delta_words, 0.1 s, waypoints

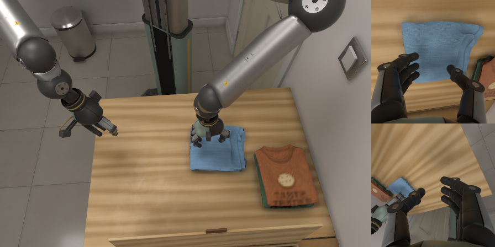R -260 721 361, 28 96 -6, -83 27 49, 32, tips 0 -26 145, 23 24 146, 0 24 147, -23 24 146. L 71 838 377, 10 100 0, 99 -10 -8, 58, tips 0 38 145, 23 -37 147, 0 -37 146, -23 -37 146. Base. Camera 925, -2 88 47, 100 2 0

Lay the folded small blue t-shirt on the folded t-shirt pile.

R right 0 close 1t500500500i500500500m500500500r500501500 L left 33 up 10 away 2 tipright 6 open 1t500501500i500499500m500499500r500499500 B500500500
